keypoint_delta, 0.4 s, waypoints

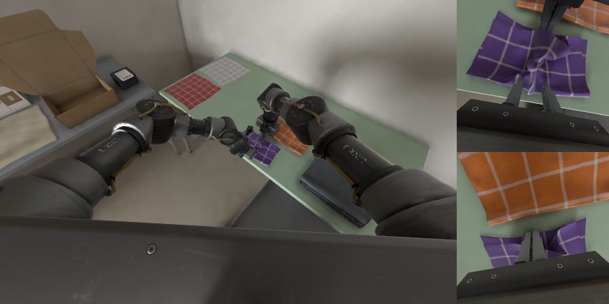R 193 687 525, 0 100 0, 73 0 -69, 2. L 104 690 436, 34 87 36, 73 0 -69, 36. Base. Head 3 58. Camera 1507, 0 85 53, 100 0 0

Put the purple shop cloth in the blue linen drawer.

R500500500503500497497500503 L501501501491501507507500492 B500500500 E499500
